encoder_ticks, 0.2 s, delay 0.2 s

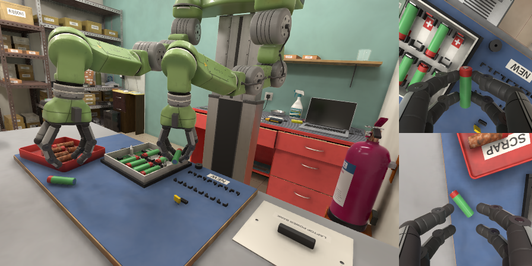R joints -17 51 17 26 142 107 -15, 690 -35 86, 10 -5 -99, -99 4 -11, 32, tips 19 -24 147, 18 24 147, -18 24 147, -18 -24 147. L joints -7 -21 89 35 57 -138 1, 468 129 84, -11 -6 -99, -50 87 0, 13, tips 19 14 146, 18 -14 146, -18 -14 145, -18 15 146. Torso joints 704. Base. Camera 878 488 314, -78 -55 -28, -59 80 9
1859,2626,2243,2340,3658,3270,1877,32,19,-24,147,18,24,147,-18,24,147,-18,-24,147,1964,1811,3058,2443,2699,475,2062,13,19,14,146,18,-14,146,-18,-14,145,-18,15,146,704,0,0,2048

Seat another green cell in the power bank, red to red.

1866,2600,2270,2346,3679,3250,1730,32,19,-24,147,18,24,147,-18,23,147,-18,-23,146,1865,1785,3057,2460,2731,413,1894,0,19,3,141,18,2,139,-18,2,138,-18,-3,139,704,0,0,2048
